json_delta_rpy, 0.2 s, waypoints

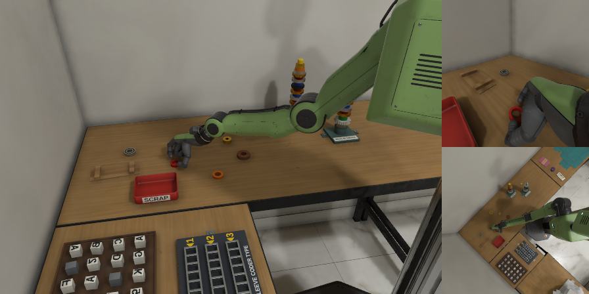R 690 -48 9, 23 47 -86, 90 -43 0, 27, tips 16 18 107, 16 76 108, 6 44 74, -10 40 67. Base. Camera 94 696 704, 40 -72 -56, -88 -47 -2

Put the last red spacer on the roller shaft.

{"arm": {"position": {"x": 0.8, "y": 0.7, "z": -8.0}, "rotation": {"roll": -0.1, "pitch": 0.0, "yaw": -0.1}, "thumb": {"thumb_x": 0.1, "thumb_y": -0.2, "thumb_z": -0.5}, "index": {"index_x": -0.3, "index_y": 0.7, "index_z": 0.4}, "middle": {"middle_x": 0.0, "middle_y": 0.1, "middle_z": 0.0}, "ring": {"ring_x": 0.0, "ring_y": 0.1, "ring_z": 0.0}}}
